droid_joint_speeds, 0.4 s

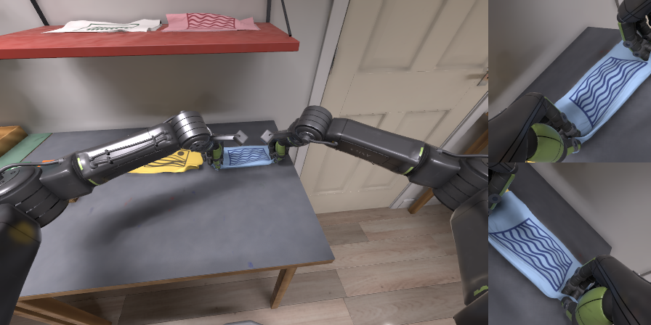R joints 81 45 -78 101 -123 68 -133, 567 -162 14, 3 1 -100, 98 21 3, 0, tips 16 45 120, 21 59 124, 4 59 124, -13 57 122, -28 59 110. L joints 82 24 -79 95 50 -77 60, 561 25 21, 4 -2 -100, -98 21 -4, 0, tips 16 -39 126, 22 -52 126, 2 -51 126, -13 -47 121, -28 -49 109. Torso joints 275. Base. Head -6 42. Camera 105 -9 430, 74 -8 -67, -10 -99 0

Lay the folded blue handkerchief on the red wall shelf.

[0.01, 0.00, 0.00, 0.00, 0.01, 0.01, 0.00, 1.00, 0.001, 0.008, -0.002, -0.001, -0.008, -0.004, -0.002, -0.008, -0.001, 0.000, -0.005, 0.000, -0.001, -0.009, 0.000, 0.00, 0.00, 0.00, 0.00, 0.01, 0.00, 0.00, 1.00, 0.000, 0.000, 0.000, 0.000, 0.000, 0.000, 0.000, 0.000, 0.000, 0.000, 0.000, 0.000, 0.000, 0.000, 0.000, 0.000, 0.000, 0.000, 0.000, 0.00, 0.00]
